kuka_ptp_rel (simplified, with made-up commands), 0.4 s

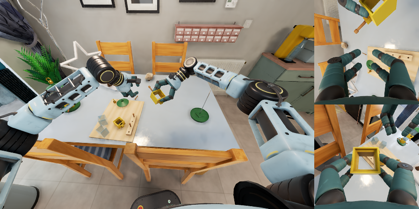R joints 87 37 -91 61 142 -79 -20, 561 -114 301, -17 78 -60, 85 43 32, 51, tips 19 -35 131, 19 32 130, -19 32 130, -19 -35 131. L joints 77 28 -66 96 62 -74 41, 592 17 342, 51 -36 -78, -75 25 -61, 24, tips 18 20 131, 19 -20 131, -19 -19 131, -19 19 130. Torso joints 749. Base. Head -11 46. Camera 134 -16 680, 68 -14 -72, -20 -98 0

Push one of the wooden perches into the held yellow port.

R: PTP_REL {A1 -0.72, A2 0.09, A3 1.55, A4 -0.26, A5 -0.70, A6 -0.98, A7 23.63}
R: GRIP(35.8)
L: PTP_REL {A1 -0.59, A2 -3.05, A3 -0.62, A4 -3.26, A5 -3.27, A6 -5.65, A7 22.85}
L: GRIP(23.8)
